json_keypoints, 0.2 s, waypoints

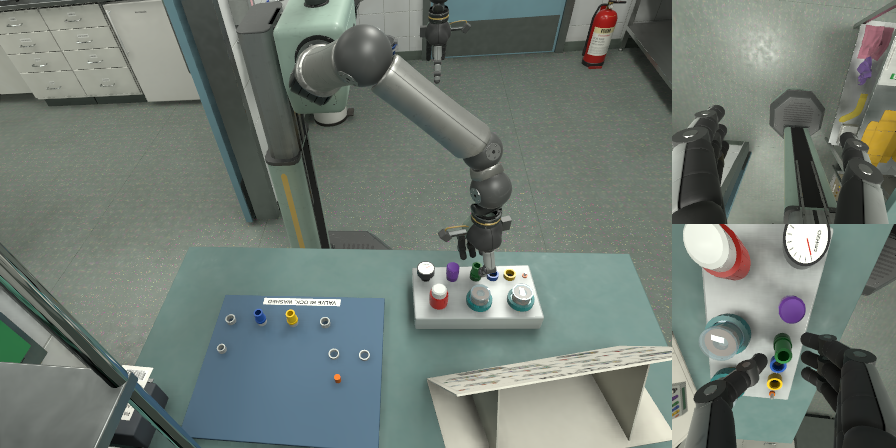R 458 -546 109, 0 4 -100, -31 95 4, 38, tips 0 -28 145, 23 28 146, 0 27 147, -23 27 146. L 381 155 236, 0 0 -100, 0 -100 0, 126, tips 0 76 145, 23 -74 147, 0 -74 147, -23 -74 147. Base. Camera 312 -1235 945, -17 68 -71, 99 12 -12
{"right": {"points": [457.9, -551.3, 229.0, 467.0, -573.9, 107.9, 449.2, -518.5, 110.2], "thumb": [0.0, -28.5, 145.1], "index": [23.0, 27.6, 146.4], "middle": [0.0, 27.4, 146.5], "ring": [-23.0, 27.3, 146.4]}, "left": {"points": [380.9, 154.5, 355.7, 380.7, 81.5, 235.6, 380.5, 227.6, 235.8], "thumb": [0.0, 75.7, 144.9], "index": [23.0, -74.0, 146.6], "middle": [0.0, -74.0, 146.6], "ring": [-23.0, -74.0, 146.5]}, "base": [0.0, 0.0, 0.000]}

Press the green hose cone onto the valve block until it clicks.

{"right": {"points": [451.9, -535.4, 238.8, 461.6, -560.9, 118.2, 443.2, -504.1, 119.5], "thumb": [0.0, -29.4, 145.3], "index": [23.0, 28.2, 146.3], "middle": [0.0, 28.3, 145.9], "ring": [-23.0, 27.7, 146.2]}, "left": {"points": [380.7, 154.6, 355.7, 380.5, 81.6, 235.7, 380.4, 227.7, 235.8]}, "base": [0.0, -0.1, 0.000]}
